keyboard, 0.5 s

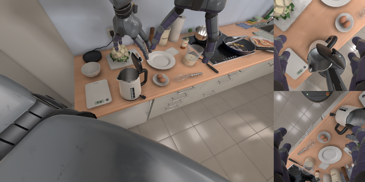R 147 191 304, 0 100 0, -91 0 42, 151, tips 22 -87 176, 22 87 176, -22 87 176, -22 -87 176. L -22 295 458, 13 95 28, 90 0 -43, 151, tips 22 88 176, 22 -88 176, -22 -88 176, -22 88 176. Camera 607, 0 83 55, 100 0 0

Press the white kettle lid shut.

L> a58 f33 s31
